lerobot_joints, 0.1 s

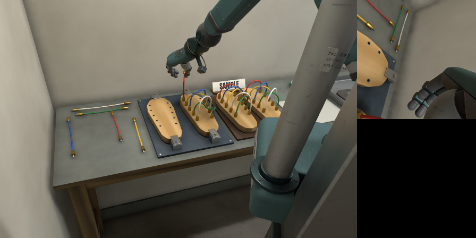R joints -54 36 106 -4 -47, 429 482 134, 49 -8 -87, 1 100 -8, 22, tips 15 29 124, 21 65 126, 4 65 125. Torso joints 683. Base. Camera -436 279 612, 77 18 -61, 27 -96 6
{"j1.pos": -53.9, "j2.pos": 35.9, "j3.pos": 106.3, "j4.pos": -4.0, "j5.pos": -46.7, "grip.pos": 23, "thumb_x.pos": 15.0, "thumb_y.pos": 28.6, "thumb_z.pos": 124.2, "index_x.pos": 21.3, "index_y.pos": 65.5, "index_z.pos": 125.6, "middle_x.pos": 4.1, "middle_y.pos": 65.3, "middle_z.pos": 125.4, "t1.pos": 682.8, "forward.pos": 0.0, "left.pos": 0.0, "turn_left.pos": 0.0}

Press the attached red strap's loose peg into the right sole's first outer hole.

{"j1.pos": -53.8, "j2.pos": 36.0, "j3.pos": 106.8, "j4.pos": -5.8, "j5.pos": -56.1, "grip.pos": 23, "thumb_x.pos": 15.0, "thumb_y.pos": 28.4, "thumb_z.pos": 124.3, "index_x.pos": 21.2, "index_y.pos": 65.0, "index_z.pos": 125.8, "middle_x.pos": 4.1, "middle_y.pos": 65.2, "middle_z.pos": 125.5, "t1.pos": 682.8, "forward.pos": 0.1, "left.pos": 0.0, "turn_left.pos": 0.0}
